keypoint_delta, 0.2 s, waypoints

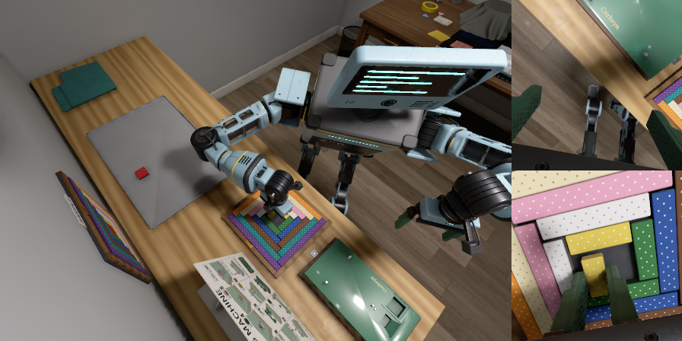R 90 903 389, 1 100 1, 68 0 -74, 21. L 451 653 236, 0 100 0, -97 0 26, 110. Base. Camera 948, 2 85 53, 100 -3 0

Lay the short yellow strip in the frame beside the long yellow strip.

R500512500505500494495500506 B500500500
